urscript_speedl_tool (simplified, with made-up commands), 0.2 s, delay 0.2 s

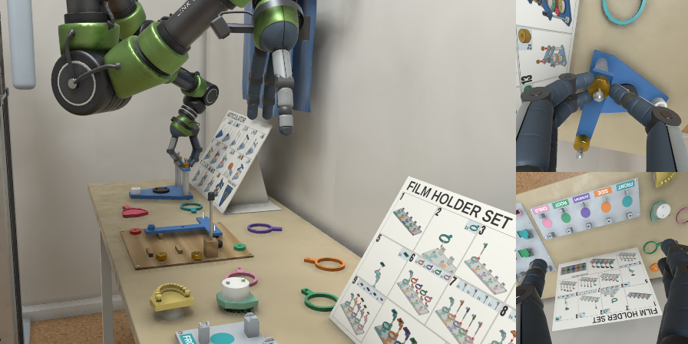R 21 88 756, -1 100 0, -21 0 98, 126, tips 0 -75 146, 12 74 147, -12 74 147. L -226 364 1760, 2 100 1, -86 2 -52, 15, tips 0 15 144, 12 -17 145, -12 -16 146. Base. Camera 481, 1 22 98, 100 -3 0

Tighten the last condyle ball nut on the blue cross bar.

right: speedl(in_tool([0.000, 0.000, 0.000, 0.00, 0.00, 0.00]), a=5)
right: rq_move(0)
right: set_thumb([0.000, 0.000, 0.000])
right: set_index([0.000, 0.000, 0.000])
right: set_middle([0.000, 0.000, 0.000])
left: speedl(in_tool([0.000, 0.002, 0.000, -0.01, 0.01, 0.06]), a=5)
left: rq_move(255)
left: set_thumb([0.000, 0.000, 0.000])
left: set_index([0.000, 0.000, 0.000])
left: set_middle([0.000, 0.000, 0.000])
set_base([0.000, 0.000, 0.00])
